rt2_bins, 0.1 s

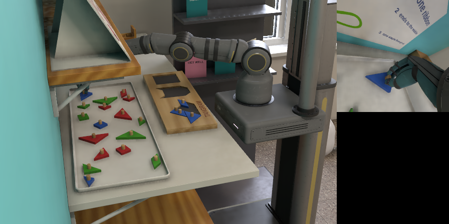R 647 -350 28, 4 -6 -100, 60 -80 7, 7, tips 13 28 105, 20 49 105, 6 46 106. Base. Camera 749 1346 736, -23 -87 -44, -96 27 -3

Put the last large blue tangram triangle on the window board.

0 128 128 134 128 128 128 239 128 128 128 128 128 128 128 128 128 128 128 128
